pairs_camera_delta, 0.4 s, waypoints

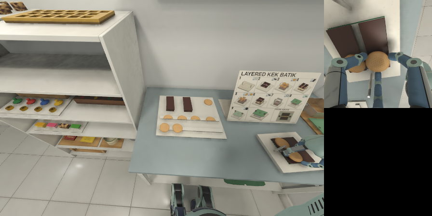R 628 221 508, -1 64 77, -60 61 -52, 56, tips 0 -37 146, 31 17 146, -31 18 146. Base. Camera 1400, 0 -64 -76

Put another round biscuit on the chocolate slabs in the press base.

position x=+0 y=+4 z=+5 rotation rx=+0.1 ry=+0.1 rz=-0.1 grip=-15 thumb thumb_x=+0 thumb_y=+3 thumb_z=-1 index index_x=-3 index_y=-1 index_z=-1 middle middle_x=+3 middle_y=-2 middle_z=-1 | base forward=+0 left=+0 turn_left=+0.0
